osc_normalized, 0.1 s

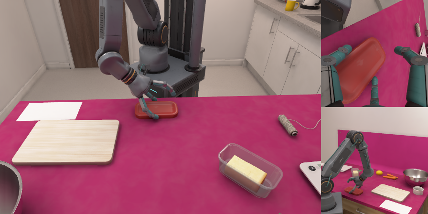R 284 253 41, -49 49 -72, 36 87 35, 111, tips 0 -66 147, 52 30 147, -55 32 147. Camera 820 740 541, -60 -55 -58, -67 74 0

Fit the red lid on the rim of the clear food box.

[0.000, 0.000, 0.000, 0.000, 0.000, 0.000, -0.12, 0.000, 0.050, -0.006, -0.052, -0.030, -0.006, 0.048, -0.026, -0.011]
